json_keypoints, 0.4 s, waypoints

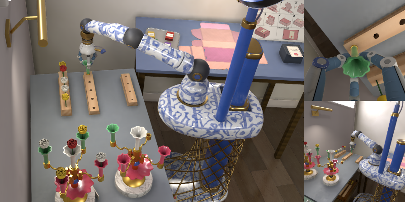R 602 -293 99, 0 0 -100, 77 64 0, 23, tips 0 -17 146, 18 10 147, -19 10 146. Base. Camera 465 1489 1489, -10 -73 -68, -99 5 10
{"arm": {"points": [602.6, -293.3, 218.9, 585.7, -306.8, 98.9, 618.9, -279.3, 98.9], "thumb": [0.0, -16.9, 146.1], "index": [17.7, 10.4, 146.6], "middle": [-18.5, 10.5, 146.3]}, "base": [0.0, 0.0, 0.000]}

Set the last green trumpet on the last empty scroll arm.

{"arm": {"points": [601.1, -290.3, 253.8, 589.9, -299.1, 133.8, 611.7, -281.1, 133.8], "thumb": [0.0, -13.7, 144.9], "index": [12.3, 6.6, 144.0], "middle": [-13.4, 7.6, 144.0]}}
